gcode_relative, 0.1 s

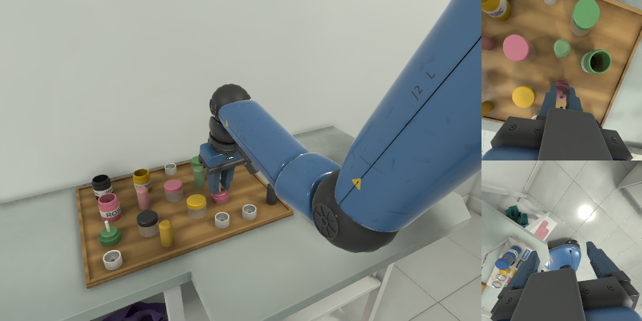R 637 -213 205, 0 0 -100, -17 -99 0, 94. L 500 490 50, 19 15 -97, 61 -80 0, 22. Base. Camera -103 397 475, 86 6 -51, 8 -100 1

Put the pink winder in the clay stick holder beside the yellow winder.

T2 G91 G1 X0.0 Y0.0 Z0.0 A0.0 B0.0 C0.0 S0.5
